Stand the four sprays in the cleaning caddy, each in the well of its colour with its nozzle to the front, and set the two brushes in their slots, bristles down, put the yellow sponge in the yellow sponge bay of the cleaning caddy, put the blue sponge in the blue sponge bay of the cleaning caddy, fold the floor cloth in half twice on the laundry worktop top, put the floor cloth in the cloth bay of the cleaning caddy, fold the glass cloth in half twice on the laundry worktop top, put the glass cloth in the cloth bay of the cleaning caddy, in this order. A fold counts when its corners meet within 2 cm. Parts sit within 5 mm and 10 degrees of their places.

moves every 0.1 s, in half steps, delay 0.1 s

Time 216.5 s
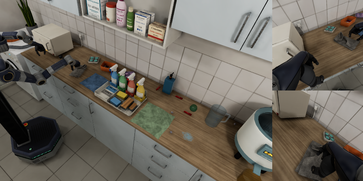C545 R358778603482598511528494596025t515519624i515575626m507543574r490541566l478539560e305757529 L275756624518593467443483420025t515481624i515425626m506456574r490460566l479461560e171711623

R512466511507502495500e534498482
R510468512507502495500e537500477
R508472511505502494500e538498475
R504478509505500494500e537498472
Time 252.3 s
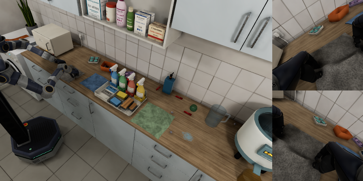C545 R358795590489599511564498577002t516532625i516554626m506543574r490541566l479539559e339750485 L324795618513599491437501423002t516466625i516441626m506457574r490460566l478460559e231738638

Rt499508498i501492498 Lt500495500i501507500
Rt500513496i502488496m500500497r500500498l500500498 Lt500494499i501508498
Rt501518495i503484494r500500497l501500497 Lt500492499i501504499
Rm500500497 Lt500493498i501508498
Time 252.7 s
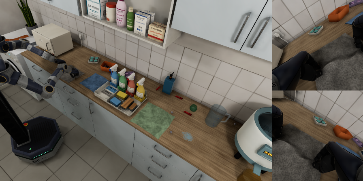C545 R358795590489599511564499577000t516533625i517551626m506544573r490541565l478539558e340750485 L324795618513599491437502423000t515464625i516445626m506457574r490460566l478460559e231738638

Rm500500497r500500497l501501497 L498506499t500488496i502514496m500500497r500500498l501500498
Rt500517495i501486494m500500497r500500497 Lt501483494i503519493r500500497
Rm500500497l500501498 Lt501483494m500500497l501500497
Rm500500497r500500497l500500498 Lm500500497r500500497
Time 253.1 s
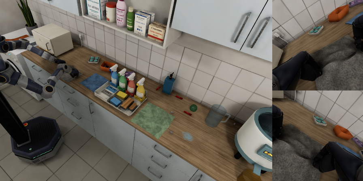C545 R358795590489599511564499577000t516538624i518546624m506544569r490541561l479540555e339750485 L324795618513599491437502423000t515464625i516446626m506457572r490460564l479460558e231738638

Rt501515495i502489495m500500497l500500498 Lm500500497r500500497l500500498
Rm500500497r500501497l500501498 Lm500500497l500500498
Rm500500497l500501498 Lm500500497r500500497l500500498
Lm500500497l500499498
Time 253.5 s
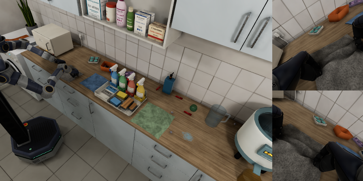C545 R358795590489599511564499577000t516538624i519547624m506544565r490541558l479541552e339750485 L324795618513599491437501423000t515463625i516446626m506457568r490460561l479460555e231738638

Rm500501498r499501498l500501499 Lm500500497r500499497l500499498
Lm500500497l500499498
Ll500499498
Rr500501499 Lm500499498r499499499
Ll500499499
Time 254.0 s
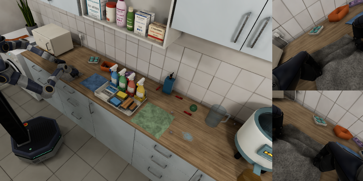C545 R358795590489599511564499577000t516538624i519547624m506545563r490542556l478542551e339750485 L324795618513599491437502423000t516463625i516446626m506456564r490459557l478459552e231738638

R499492497 Lm500499499
R499478497 Lr500499499
R508472511
R520474526 Lr500498499
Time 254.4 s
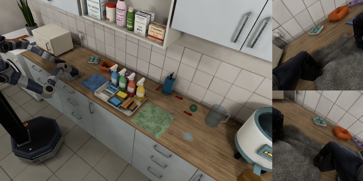C545 R358793590489599511564499577000t515538624i519547624m506545563r490543556l478542551e340749485 L324795618513599491437501423000t516463625i516446626m506455563r490458556l478458551e231738638

R530484538
R535494545
R531506541i500490496
R524516528
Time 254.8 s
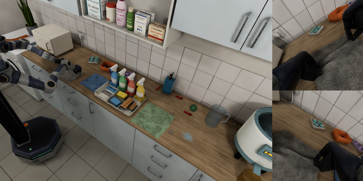C545 R365790599488599510564499577000t515538624i519547624m506545563r490543556l478542551e342744493 L324795618513599491437501423000t516463625i516446626m506455563r490457556l478458551e231738638

R514524516t501510497i500491496m500501499r500501499l500500499e498494521
R509528509t502514495i502487494r500501500
R511520510
R514508516i502487494
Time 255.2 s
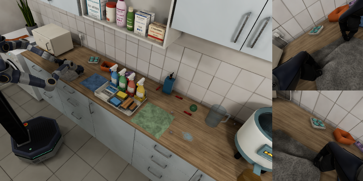C545 R368795603489599511564499577000t514538624i520547624m506546562r490543555l478542550e341743499 L324795618513599491437501423000t516463625i516446626m506455563r490457556l478458551e231738638

R518508521l500500501
R517504523500500500500
R511490510
R500472496l501500500
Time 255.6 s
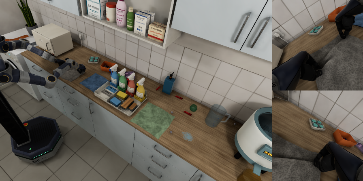C545 R372794607488599511564499577000t514538624i517547624m506546562r490544556l478542551e341741505 L324795618513599491437502423000t516463625i516446626m506455563r490457556l478458551e231738638

R483468476
R464476456
R456486446e506518440
R456490446e503516443
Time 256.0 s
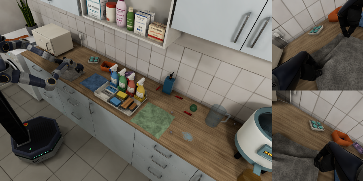C545 R367789601489599511564498577000t513538624i517547624m506546562r490544556l478542551e342742499 L324795618513599491437501423000t516463625i516446626m506455563r490457556l478458551e231738638

R461492453e500516453
R468494463t503508498i501497499m500500499r500500498l500501499e498514465
R480496478t502505499i501500500m500499501r500499501l500500501
R493500492t502504499m500499503r500498502l501499502
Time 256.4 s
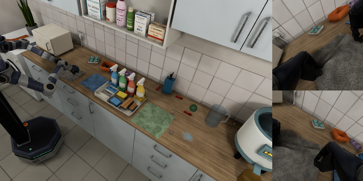C545 R359787592489599511564498577000t513538624i517548625m506546562r490544555l478542550e342746488 L324795618513599491437501423000t516463625i516446626m506455563r490457556l478458551e231738638

Ri500499499m500499505r500498504l501498503
Ri500498499l501499503
Rm500499503r500500502
hold
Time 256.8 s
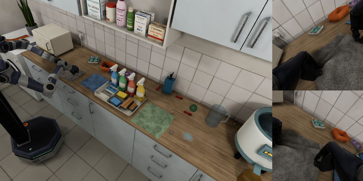C545 R359788592489599511564499577000t514539624i518550625m506544567r490542559l479541554e342746487 L324795618513599491437501423000t516463625i516446626m506455563r490457556l478458551e231738638

Rr500500501
hold
hold
R501500498
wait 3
Rt501502499i500499500m500500501l500500501
Rt501495500i499508502m500500503r500500502l500500502
Rt501485500i498520502m500500505
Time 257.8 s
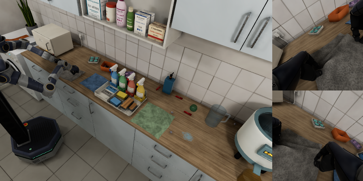C545 R359788591489599511564499577000t514539624i518550625m506543568r490542560l479541554e342746487 L324795618513599491437501423000t516463625i516446626m506455563r490457556l478458551e231738638

Rt501481500i498522501m500500506
Rt500485500i498517499r500500502l500500502
hold
Rr500500502
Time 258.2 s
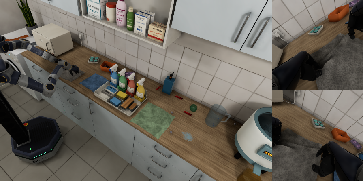C545 R359788591489599511564499577020t515522624i516571627m506543574r490542562l478541556e342746487 L324795618513599491437501423000t516463625i516446626m506455563r490457556l478458551e231738638

Rr500500502l500499501
hold
Rt500501500r500499501
Rr500499501l501500501
Rl501500501
R503498504500498500500
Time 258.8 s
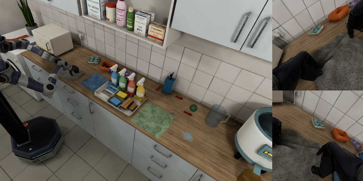C545 R359788591489599511564499577024t515520624i515574626m506543574r490541565l478540558e342746487 L324795618513599491437501423000t516463625i516446626m506455563r490457556l478458551e231738638

R510500512500496500500l500499501
R517502520500492500500
R520506522500492500500
R518510518500494500500
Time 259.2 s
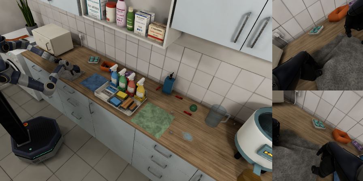C545 R361788594488599510561499579023t515520624i515574626m506543574r490540566l479539560e343745490 L324795618513599491437501423000t516463625i516446626m506455563r490457556l478458551e231738638

R508518511500496500500
R503524504
R500524500
R499520497
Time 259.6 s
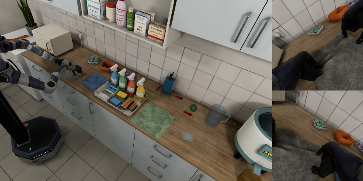C545 R364792597488599510559500581023t515520624i515574626m506543574r490540566l479539560e342745493 L324795618513599491437501423000t516463625i516446626m506455563r490457556l478458551e231738638

R499518497
R499514497
R499510497i500499500
Ri500499500
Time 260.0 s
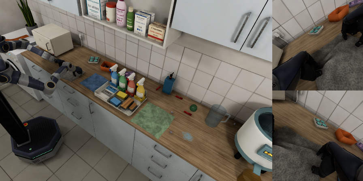C545 R364795597488599510558499581023t515520624i515574626m506543574r490540566l479539560e341746493 L324795618513599491437502423000t516463625i516446626m506455563r490457556l478458551e231738638

hold
hold
Rt500504500i500495500
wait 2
R497508496497500501500t500504501i500494500
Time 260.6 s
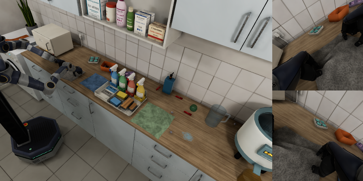C545 R364795597488599511558498581020t515523624i515573626m506543574r490540566l479539560e341746493 L324795618513599491437502423000t516463625i516446626m506455563r490457556l478458551e231738638

hold
Rt500504500i500494500
Rt500506499i500498499
Rt500506499
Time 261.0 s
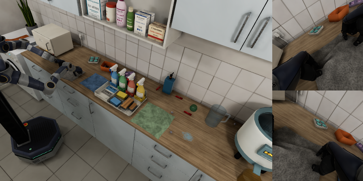C545 R364795597489599511558498581016t515526625i515571626m506543574r490540566l479539560e341746493 L324795618513599491437502423000t516463625i516446626m506455563r490457556l478458551e231738638

Rt500505500
Ri500499500
Rt500503500i500501500
Rt500505500
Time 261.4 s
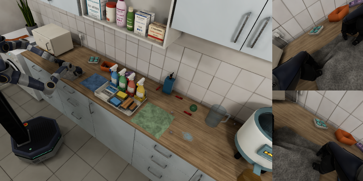C545 R364795597488599511558498581012t516531625i515572625m506543574r490540566l479539560e341746493 L324795618513599491437502423000t516463625i516446626m506455563r490457556l478458551e231738638

hold
Rt499505500
Rt499505499i500501500
Rt499505499
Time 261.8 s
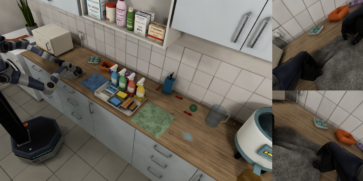C545 R364795597488599511558498581009t516534625i515573625m506543574r490540566l479539560e341746493 L324795618513599491437502423000t516463625i516446626m506455563r490457556l478458551e231738638

Rt499505499
Rt499504500
hold
Rt499504500
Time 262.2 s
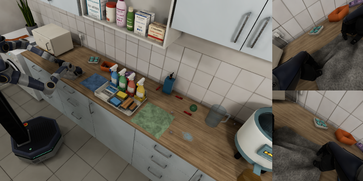C545 R364795597488599511558498581004t516538625i515573625m506543574r490540566l479539560e341746493 L324795618513599491437502423000t516463625i516446626m506455563r490457556l478458551e231738638

Rt499505500
Rt499507499i500501500
hold
Rt499506499
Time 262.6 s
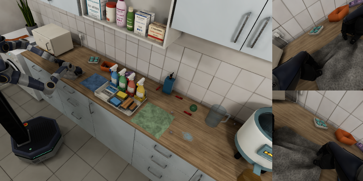C545 R364795597488599511558498581001t516542625i515573625m506543574r490540566l479539560e341746493 L324795618513599491437502423000t516463625i516446626m506455563r490457556l478458551e231738638

Ri500502500
Ri500502501
Rt499505497i500496500m500500499l500500499
Rt500511496i501489499m500500497r500500497l501500497
Rt500515495i501486498
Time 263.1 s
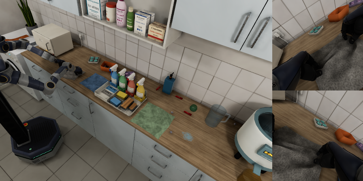C545 R364795597488599511558498581000t516544625i515574625m506543574r490540566l479539560e341746493 L324795618513599491437502423000t516463625i516446626m506455563r490457556l478458551e231738638

Rm500500497r500500497
Rt500508497m500500497r500500497l501501497
Rt500508497i501490498m500500497
Rm500500497r500500497
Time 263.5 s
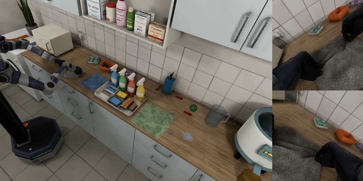C545 R364795597488599511558498581000t516554622i516565624m506544571r490540562l479539557e341746493 L324795618513599491437501423000t516463625i516446626m506455563r490457556l478458551e231738638

Rm500500497r500500497l500500498
Rm500500497l500500498
Ri501492498m500500497r500501497l500500498
Rm500500497l500501498
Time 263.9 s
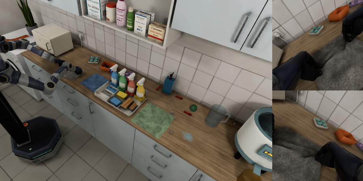C545 R364795597488599510558498581000t516554622i516564624m506545568r491540559l479540553e341746493 L324795618513599491437502423000t516463625i516446626m506455563r490457556l478458551e231738638

R501500498m500500497r499501498
R502486501m500500497r499501499e509484505
R503470504l500501499
R500456500m500500497r500501499
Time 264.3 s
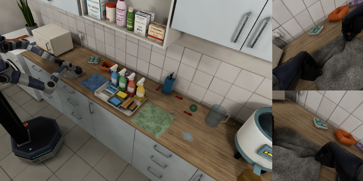C545 R365793598488599510558499581000t516554622i516564624m506546566r490542557l479541552e342745493 L324795618513599491437501423000t516463625i516446626m506455563r490457556l478458551e231738638

R490458488r500502499
R476476465500502500500
R465494450500504500500t499494502i499499501m500498510r500498510l500498509
R464506447500504500500
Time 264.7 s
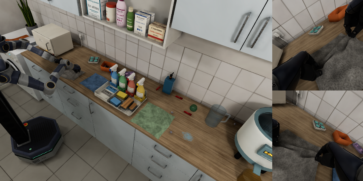C545 R361787593488599510559499580000t516554622i516564624m506546565r490543556l478541551e343744490 L324795618513599491437501423000t516463625i516446626m506455563r490457556l478458551e231738638

R472514458500504500500t499490502e491518461
R484524478i500496500
R495530493i500495500
R498528499
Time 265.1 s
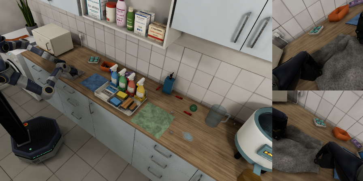C545 R356791586489599511561498579000t515544625i515562625m506544574r490540566l478539560e341748481 L324795618513599491437502423000t516463625i516446626m506455563r490457556l478458551e231738638

Ri501495500
Ri501495500
Ri501495500 L498498499500500500500
Ri500495500
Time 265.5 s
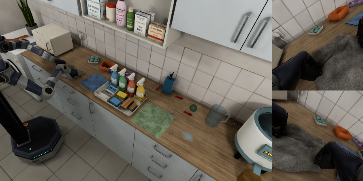C545 R356793586488599510561499579000t515543625i516556626m506544575r490540566l478539560e340750481 L324795618513599491437501423000t516463625i516446626m506455563r490457556l478458551e231738638

R498500499i500495500
Rt501507498i501494498m500500499r500500499l501500499
Rt501512496i502489496m500500497r500500497l501500497
Rt501510496i502491496
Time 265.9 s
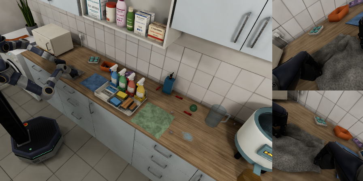C545 R356794586489599510561499579000t515541625i517552626m506544574r490540565l479539559e340750481 L324795618513599491437501423000t516463625i516446626m506455563r490457556l478458551e231738638

R499500497t500502499i499500500m500500497r500500497
R499506497t500502499i500501500r500500499
R497512494t500502499m500500501r500500501l500500501
R489512487500502500500t501505498i501498499
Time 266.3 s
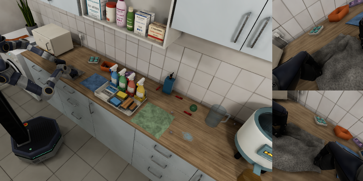C545 R356795586489599510561499579000t514540625i517551626m506544571r490540563l479539557e339750481 L324795618513599491437501423000t516463625i516446626m506455563r490457556l478458551e231738638

R480508483t501516496i501492497m500499500r500501500l500501500
R475504478499504502500t502520495i502487495m500500497r500500497l500500498
R473504474499504502500t502520495
R473506474500504500500i502486495m500500497r500500497l501501498
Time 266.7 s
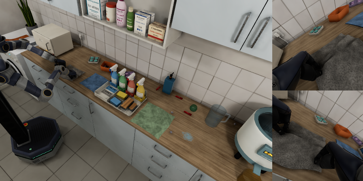C545 R353795582488599511563499578000t514542625i517551625m506544570r490541562l479540556e337753478 L324795618513599491437501423000t516463625i516446626m506455563r490457556l478458551e231738638

R472506476i502485494m500500497r500500497l501501498
R472504476497504501500i503484494m500500497l501501498e490508484
R473504474497504501500m500500497r500501497l500500498e490508484
R472504476t503517494m500500497l500500498e487512482
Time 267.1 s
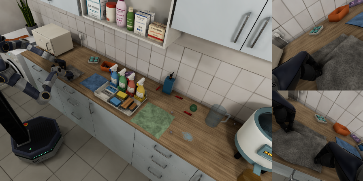C545 R347795578489599511565499576000t513544625i517553626m506544567r490540559l479541554e334756474 L324795618513599491437501423000t516463625i516446626m506455563r490457556l478458551e231737638

R475498478499504502500m500500497l500500498e490510485
R486482488m500500497r499501498l500501498
R501466503500500500500
R521466525m500500498r499501499
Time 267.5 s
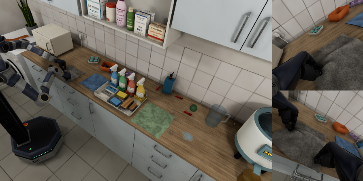C545 R344793574489599511567499574000t514544625i518552626m506545564r490542556l478541551e332757471 L324795618513599491437501423000t516463625i516446626m506455563r490457556l478458551e231738638

R536476539500496500500r500501499
R543482547500496500500r500501500
R543486547500496500500t501499499i498498499m500500502r500500502l500499502e528466546
R536488539m500499505r500499505l501498504e521470538
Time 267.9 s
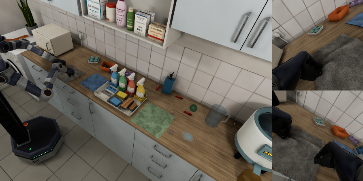C545 R352788583488599511565499576000t514544625i518552626m506545563r490543556l478542551e338752478 L324795618513599491437501423000t516463625i516446626m506455563r490457556l478458551e231738638

R526490527m500499508r500498507l501498506e512480529
R513494514m500499507r500498506l501499505
Rm500500505r500499505l500499504
Rm500500503
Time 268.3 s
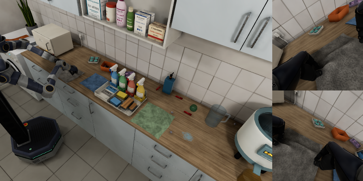C545 R357786589488599511564499577000t514539625i517550625m506543571r490540563l479539557e341747484 L324795618513599491437501423000t516463625i516446626m506455563r490457556l478458551e231737638

R499500497m500500502r500500502
Ri500501500l500500501
Rm500500501
hold
hold
Rt501503499
hold
hold
hold
hold
Ri500502500
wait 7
Rt501503499
hold
hold
hold
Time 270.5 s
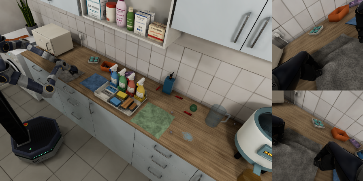C545 R357786589488599511564499577000t514539625i517550625m506543574r490540566l478539559e341747484 L324795618513599491437501423000t516463625i516446626m506455563r490457556l478458551e231737638

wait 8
Rt501499500i500506502
Rt501488500i499517502
Rt501480500i498523502
Rt500479499i498523499
Rt500487499i499515498
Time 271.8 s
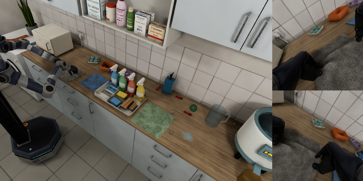C545 R357786589488599511564499577013t515525625i516565628m506543574r490540566l478539559e341747484 L324795618513599491437501423000t516463625i516446626m506455563r490457556l478458551e231737638

Ri499509497
Ri499504499
hold
hold
Rt500501500i500499499
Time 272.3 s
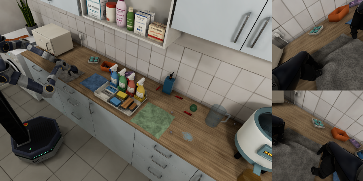C545 R357786589488599511564499577028t515517624i515576625m506543574r490540566l478539559e341747484 L324795618513599491437501423000t516463625i516446626m506455563r490457556l478458551e231737638

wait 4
R498506499500498500500
R496514500
R496520500
R496520498
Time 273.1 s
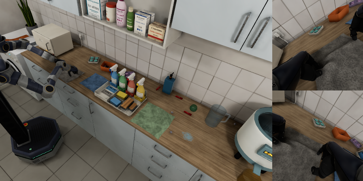C545 R357789589488599511564499577027t515517624i515576625m506543574r490540566l478539559e341748484 L324795618513599491437501423000t516463625i516446626m506455563r490457556l478458551e231738638

R496520498
R499518497
R498516499
R498514499
